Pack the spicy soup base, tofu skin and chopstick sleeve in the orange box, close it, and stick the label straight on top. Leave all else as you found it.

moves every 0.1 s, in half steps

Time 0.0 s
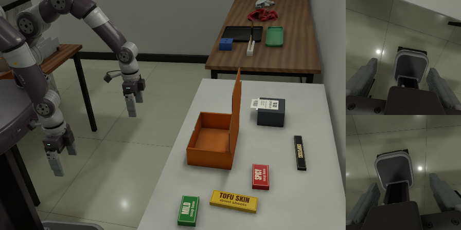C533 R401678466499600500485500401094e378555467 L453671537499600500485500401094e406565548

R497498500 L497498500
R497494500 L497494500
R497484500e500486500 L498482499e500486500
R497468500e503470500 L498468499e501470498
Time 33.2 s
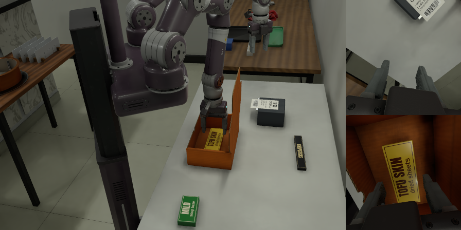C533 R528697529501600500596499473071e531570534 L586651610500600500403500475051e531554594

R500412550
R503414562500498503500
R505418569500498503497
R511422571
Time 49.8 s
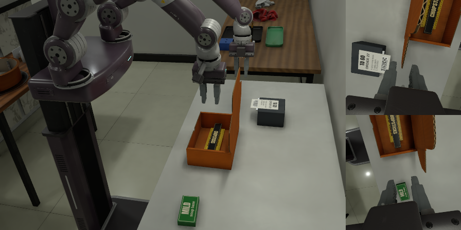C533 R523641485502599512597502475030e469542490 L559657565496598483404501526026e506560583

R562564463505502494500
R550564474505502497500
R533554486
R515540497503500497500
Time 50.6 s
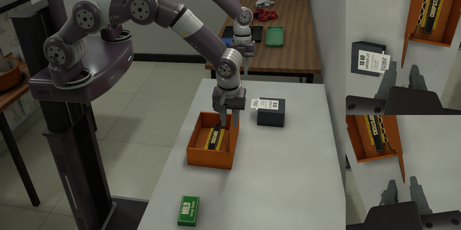C533 R536658479504598517597500474026e480559484 L559657565496598483404500526026e506560583

R499510502 L498508496
R497524503498500499497 L498520490500500500497
R497534503 L496530489
R498536506500500500497 L495532491500500500497
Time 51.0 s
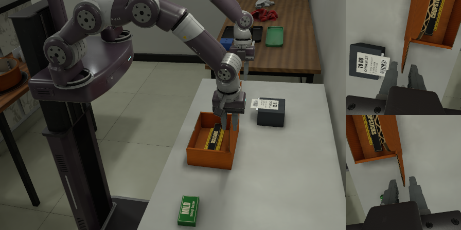C533 R536662480505599516597500474023e481562484 L559662563495598483404500526023e507563582

R498534506 L495530493
R498526506 L495524496
R497514503 L496512499
hold
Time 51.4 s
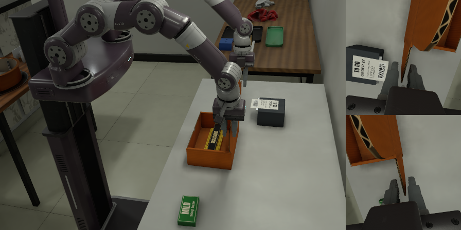C533 R536669481504599517597500474020e482566485 L559667562495598483404500526020e508566581

L497498500
R497498500500500500480 L497498500500500500492
hold
R499498502
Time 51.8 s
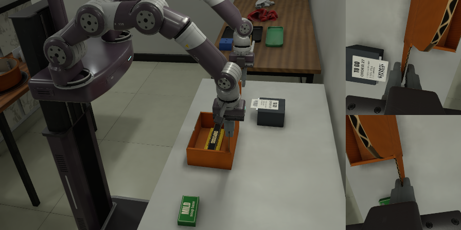C533 R536669481504599517597500474002e482566485 L558667562495598483404500526012e508566581

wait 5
R496498502
hold
hold
hold
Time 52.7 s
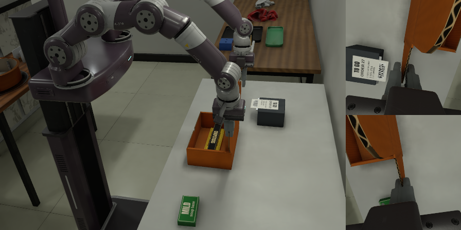C533 R536669481504599517597500474002e482566485 L558667562495598483404500526012e508566581

hold
L498498499
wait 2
Le485520503
R497498500500502500500 L496498502
R493498502500510500500 L492498501500492500500
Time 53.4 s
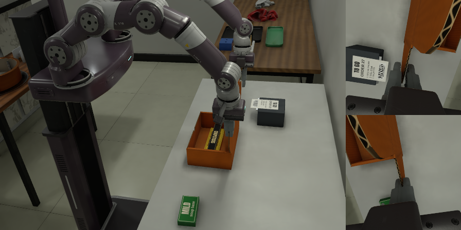C533 R536669481504599516596500474002e482566485 L558667562495598483404500526012e508566581

R489498504500518500500 L487498503500482500500
R486498504500526500500 L482498503500474500500
R484498507500532500500 L479496503500468500500
R484498507500536500500 L477498502500464500500
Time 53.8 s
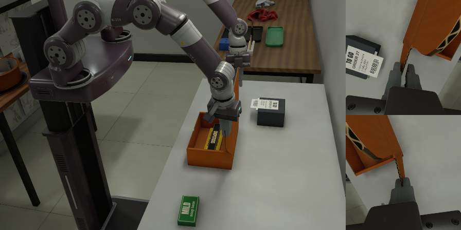C533 R533669482509599515588499453002e481563486 L555667562499598482400500504012e507563582

R484496510502536501500 L477498499500464500500
R484496510502536501500 L478498498500464500500
R484498510500536500500 L480498496500464500500
R485498511501536498500 L481498495498464499500
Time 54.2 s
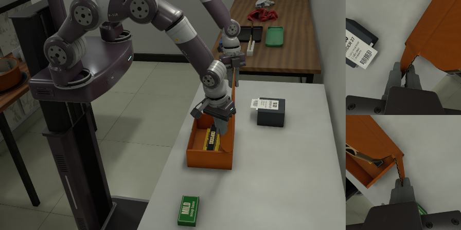C533 R530669484513598512572499431002e479559487 L551667562504598483403500477013e504559581

R487498513501536498500 L481498495500464497500
R486498514501536498500 L481498495500464497500
R487498515501536498500 L481498492498466499500
R487498515501536498500 L481498492498466499500
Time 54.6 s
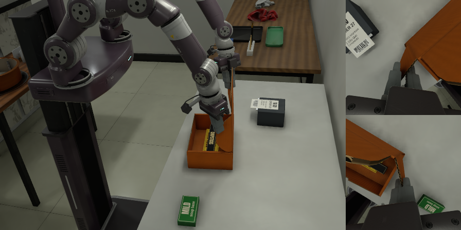C533 R527669487518598508550498413002e477556490 L547667560510598484413501451013e502555579

R486498517501536498500 L481500492497464497500
R486500520501534496500 L482500490497464495500
R488500521501532496500 L481500489495464493500
R489500519501532496500 L481500489492466491500
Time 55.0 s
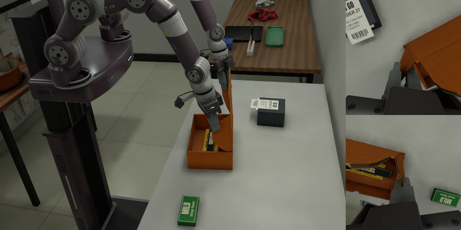C533 R525669491522597503525497403002e476554494 L544668558518597485429503429013e499553577

R487502518501530493500 L479502490489470488500
R487504518499530492500 L479504490489470485500
R488504521502528491500e516490518 L478504492489470483500
R489504519502524491500e524492518 L480506493490474484500e416544513
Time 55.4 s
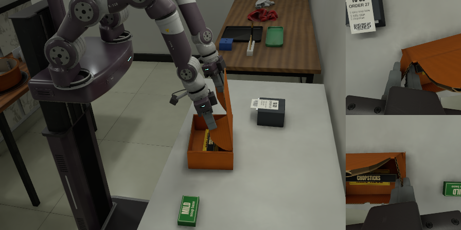C533 R523670494531595497500497400002e477552498 L540669556534593483448504415013e488555577

R488506514501520493500 L482508493490478484500e427540512
R491506514500520494500 L484508494490480487500
R488508514501518493500 L483512496490480487500
R487510513501518493500 L484512494490480484500e462526499
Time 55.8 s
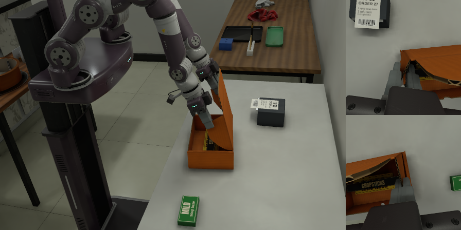C533 R521671497538592492484498401002e478552502 L537670556546587484463503407013e473563580

R487512515502520491500 L481514489488478480500e489510485
R487514515502522488500 L481516482482476475500e496512476
R484516516503520487500e504510517 L480520483481480476500e495524478
R484518516502518486500 L482522490485482474500
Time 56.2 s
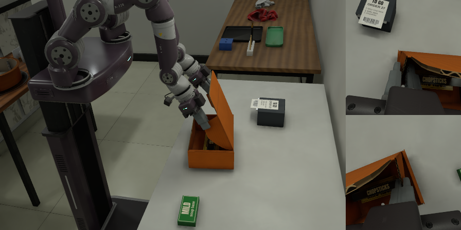C533 R519674500548586486467504406002e479555507 L533672554564576485480498402013e471565576

R484520513497510485500 L481526497488488471500
R481520510494502485500 L480528502490496468500
R481524507492498485500 L483530501490502465500
R483524504493498484500 L486530501490502465500
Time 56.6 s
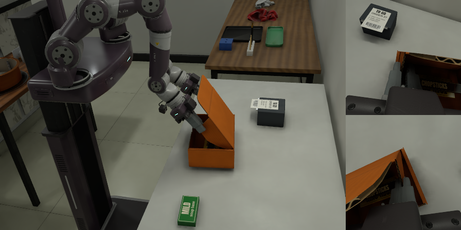C533 R515678501561577482465506406002e481563512 L529677554581556483483495402013e472575571

R485524506491500482500 L485530503490500465500
R485522506491500482500 L485528503491500464500
R483522504491500479500 L485526506491502464500
R486522504491500479500 L484524507491502467500
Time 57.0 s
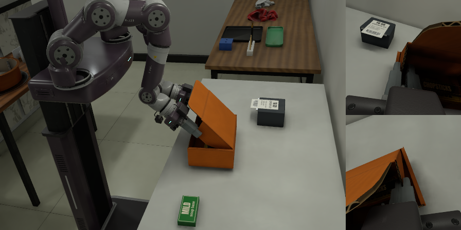C533 R512683502573565479466508406002e482576517 L526683555593532480482493402013e473594566

R489520504491500482500 L485520508492500472500
R492514504495500488500 L489516504495500478500
R496506502e501518511 L493508502497500487500e520538480
R497502500497500497500
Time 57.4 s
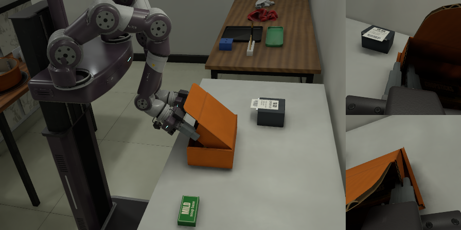C533 R511685503577560478467508406002e482584520 L525686556596519480481493402013e473607564

hold
hold
hold
hold
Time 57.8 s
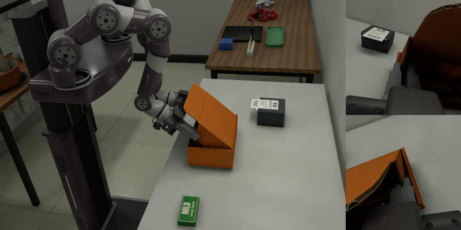C533 R511686503577559478467508406002e483585520 L525686556596519480481493402013e474607563

R500502497501502498500 L494504500500500500506
R500508494504502498500 L492508501
R498510493503500497500 L490508499
R498508493504500495500 L490508502
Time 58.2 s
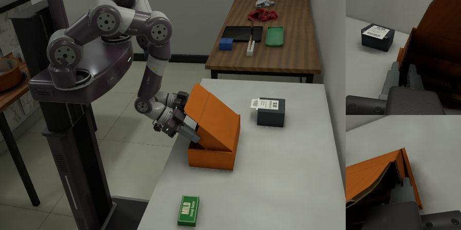C533 R511687502578559479467510406002e483587519 L523688556596519480481493402019e473609563

R495506496 L493504502
hold
hold
hold
L497498500500500500482
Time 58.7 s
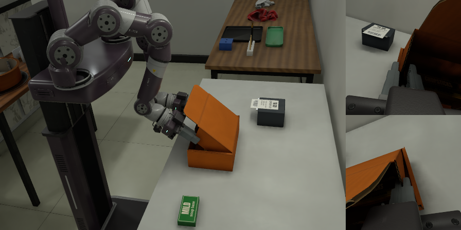C533 R511688501578559480467511406002e483588517 L523689556596519480481493402019e473610563

hold
hold
hold
hold
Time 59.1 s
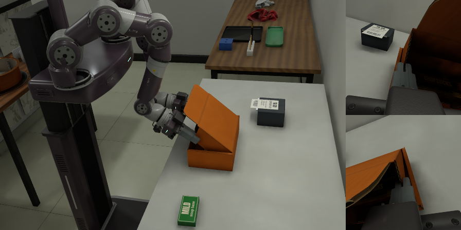C533 R511688501578559480467511406002e483588518 L523689556596520479480494402002e473610563

hold
R497498497501502498518
hold
R499498502
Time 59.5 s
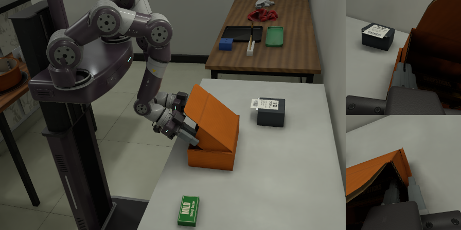C533 R511688501578559479467511406020e483588517 L523689556596520480481493402002e473610563

hold
R493496502503496500500
R485488503506492500500
R475480505508488496500
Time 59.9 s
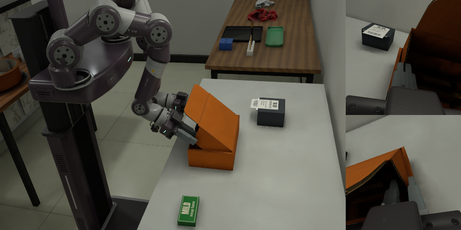C533 R509686502579559484471514405020e483587516 L523689556596520480481493402002e473610563

R465472510511482496500
R463472510513480497500
R470476508511484496500
R480482496508490496500
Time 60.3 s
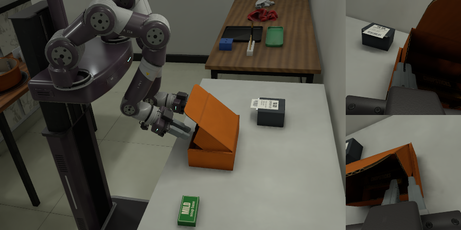C533 R501681503581558499482523404020e483585507 L523689556596520480481493402002e473610563

R488486480
R499484457499492502500
R513478435496482507500
R526470422493474512500
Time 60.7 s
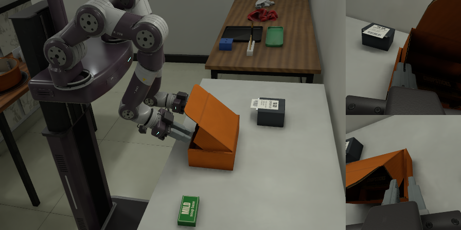C533 R503677493579561506491522403020e480580486 L523689556596520480481493402002e473610563

R537462419491470514500
R543456424490468512500
R548452428488468511500
R552446434487468513500
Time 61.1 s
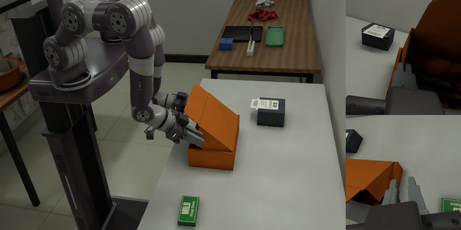C533 R513668476571568519513514402020e471562467 L523689556596520480481493402002e473610563

R556442443487468513500
R559436455487468510500
R560428472487468510500
R558422494485468508500
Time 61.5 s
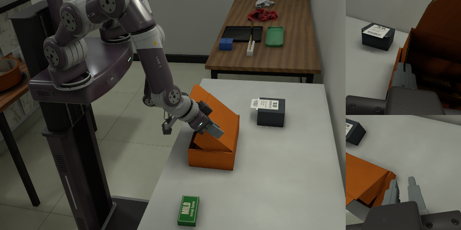C533 R527653467559576527536505407020e467549467 L523689556596520480481493402002e473610563

R553420518485468508500
R544424544485468506504
R533432567485468506500
R522446586486466504512
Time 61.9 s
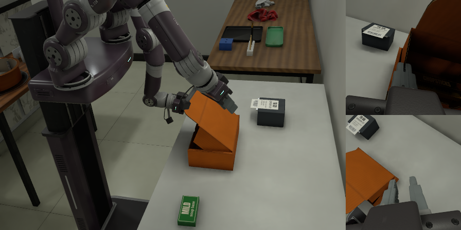C533 R536638477548582531558497418033e466540477 L523689556596520480481493402002e473610563

R507466597486466504500
R494484604485468503510
R482500605483468501500
R475512604484468500509
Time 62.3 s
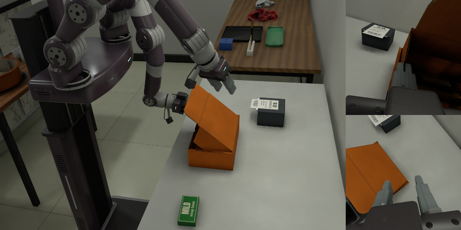C533 R534636499539587531576488436052e466535490 L523689556596520480481493402002e473610563

R470522601486468498500
R467532595486468498510
R464538593486468498500
R465542588486468498509
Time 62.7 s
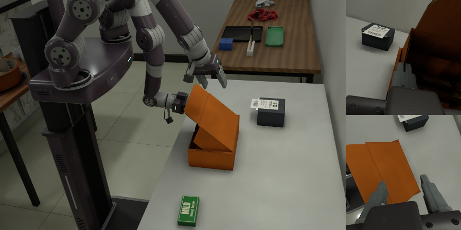C533 R527644520533590529589481458071e467535501 L523689556596520480481493402002e473610563

R464546580485470496500
R471546562488474495504
R481538539491482498500
R487524518496490499500
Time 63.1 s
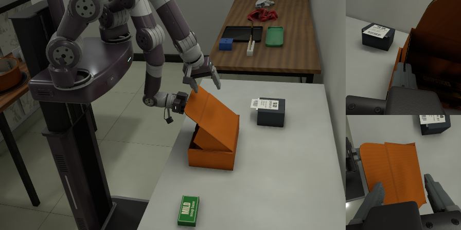C533 R522653532530591527594476475075e470540511 L523689556596520480481493402002e473610563

hold
R497500500
hold
hold
R489508504
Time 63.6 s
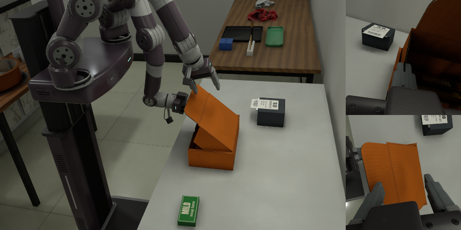C533 R522653532530591528594476476075e470541511 L523689556596520480481493402002e473610563

R478520508
R473528511500498500500
R468534510
R471540507
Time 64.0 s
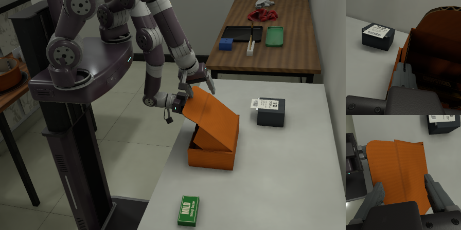C533 R517659534530591528594476477075e469545513 L523689556596519480481493402002e472610563

R475544505
R482548503
R489548501
R493544499
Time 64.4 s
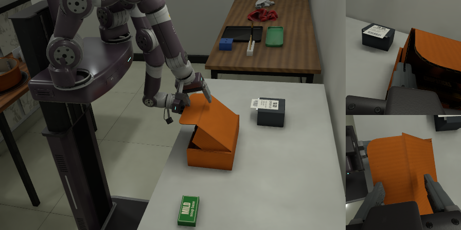C533 R514669535530591528594476477075e469553513 L522689556596519480481493402002e472610563

R497536497
R498522499
hold
hold
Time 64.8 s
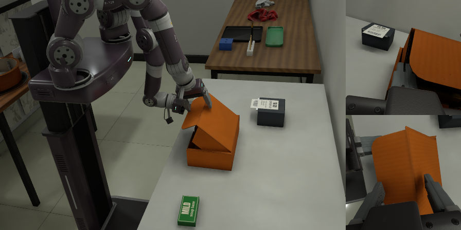C533 R514674534530591528594476477075e471557514 L523689556596520480481493402002e473610563

hold
L499498502500500500516
hold
hold
